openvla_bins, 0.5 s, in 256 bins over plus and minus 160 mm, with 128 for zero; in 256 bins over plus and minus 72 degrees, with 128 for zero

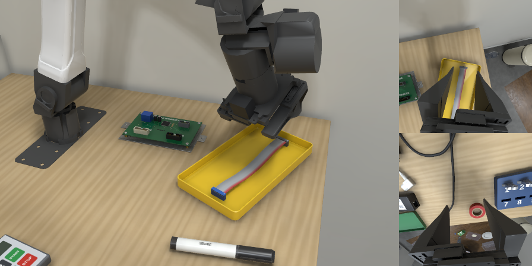R -149 288 148, -5 84 54, 32 -50 80, 75. L 141 -47 684, 32 55 77, 75 35 -56, 50. Camera 1235, -1 -83 -56

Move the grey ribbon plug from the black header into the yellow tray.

128 128 128 128 128 128 255 127 123 125 128 128 128 169
